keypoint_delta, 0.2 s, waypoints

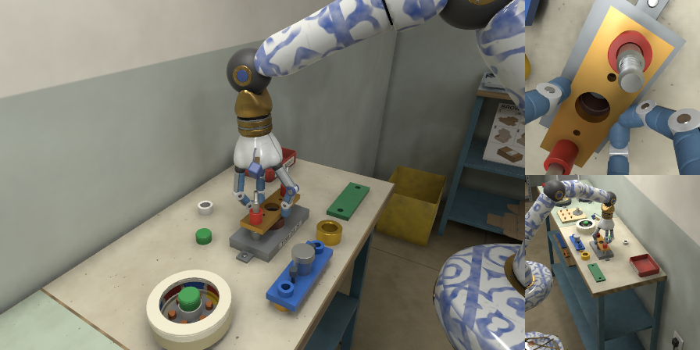R 3 377 580, 10 99 -5, -85 11 52, 31, tips 0 -46 146, 5 11 139, -6 11 140. Base. Camera 431, 0 47 88, 100 0 0

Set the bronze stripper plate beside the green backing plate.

R500480500487501508513497492t500542483i477479476m523479476 B500500500
